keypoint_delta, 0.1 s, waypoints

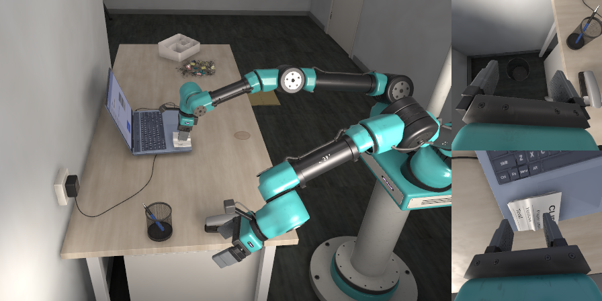R -142 891 1389, -21 98 6, -14 -9 99, 55. L 26 755 664, -77 64 0, 10 12 99, 94. Camera 965, 3 57 82, 100 -4 0

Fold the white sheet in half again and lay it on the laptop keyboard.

R502490488500501502500500502 L500500499501500502499500502
